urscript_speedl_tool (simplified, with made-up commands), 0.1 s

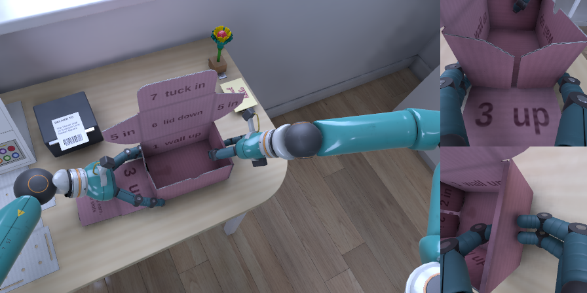R 70 706 364, -64 73 25, 71 43 56, 14, tips 0 -19 128, 12 12 127, -12 12 126. L -89 720 294, 84 43 32, 36 -2 -93, 120, tips 0 70 147, 12 -67 149, -12 -67 148. Base. Camera 746, 9 88 47, 99 -11 0

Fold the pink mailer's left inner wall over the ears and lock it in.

right: speedl(in_tool([0.027, -0.007, -0.029, -0.75, -0.14, -0.03]), a=5)
right: rq_move(221)
right: set_thumb([0.000, 0.000, 0.000])
right: set_index([0.000, 0.000, 0.000])
right: set_middle([0.000, 0.000, 0.000])
left: speedl(in_tool([0.000, 0.000, 0.000, 0.00, 0.00, 0.00]), a=5)
left: rq_move(43)
left: set_thumb([0.000, 0.000, 0.000])
left: set_index([0.000, 0.000, 0.000])
left: set_middle([0.000, 0.000, 0.000])
set_base([0.000, 0.000, 0.00])
